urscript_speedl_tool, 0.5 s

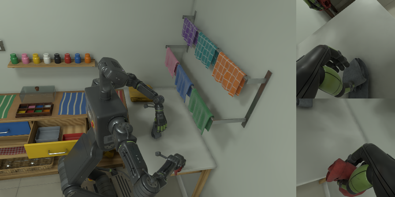R 275 1138 821, 5 100 7, 51 -9 85, 14, tips 14 26 125, 22 54 126, 4 56 126, -13 49 122, -28 50 109. L 177 1150 1151, -5 99 10, -32 -11 94, 33, tips 14 -23 124, 21 -71 125, 4 -71 125, -13 -72 122, -28 -73 109. Base. Camera 1383, 6 60 79, 100 -10 0

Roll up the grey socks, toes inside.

speedl(in_tool([-0.001, 0.000, 0.000, 0.00, 0.00, 0.00]), a=5) # right
rq_move(254) # right
set_thumb([0.000, 0.000, 0.000]) # right
set_index([0.000, 0.000, 0.000]) # right
set_middle([0.000, 0.000, 0.000]) # right
set_ring([0.000, 0.000, 0.000]) # right
set_little([0.000, 0.000, 0.000]) # right
speedl(in_tool([0.008, -0.046, 0.002, -0.21, 0.00, -0.15]), a=5) # left
rq_move(168) # left
set_thumb([0.000, 0.000, 0.000]) # left
set_index([0.000, 0.000, 0.000]) # left
set_middle([0.000, 0.000, 0.000]) # left
set_ring([0.000, 0.000, 0.000]) # left
set_little([0.000, 0.000, 0.000]) # left
set_base([0.000, 0.000, 0.000])
